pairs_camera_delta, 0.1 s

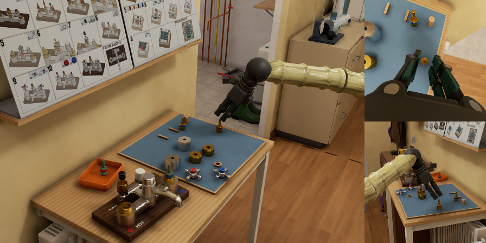R 160 -34 1551, -44 62 64, 56 -37 74, 30. Base. Camera 781, 3 -89 -46

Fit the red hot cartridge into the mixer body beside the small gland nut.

position x=-2 y=+4 z=+5 | base forward=+0 left=+0 turn_left=+0.0
